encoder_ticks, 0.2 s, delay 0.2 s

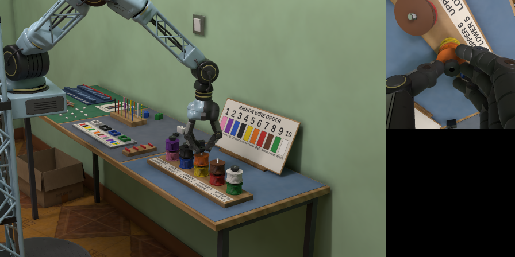R joints 70 49 40 100 -41 47 -159, 567 -449 131, -1 1 -100, -85 53 1, 23, tips 0 -22 176, 30 16 177, 0 24 179, -30 15 176. Torso joints 523. Base. Camera -384 -2140 821, 45 84 -31, 88 -47 1
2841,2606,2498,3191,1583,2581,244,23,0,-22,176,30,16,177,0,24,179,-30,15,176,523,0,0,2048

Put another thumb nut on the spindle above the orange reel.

2835,2605,2489,3200,1571,2560,257,8,0,-15,174,30,16,177,0,13,175,-30,16,176,523,0,0,2048
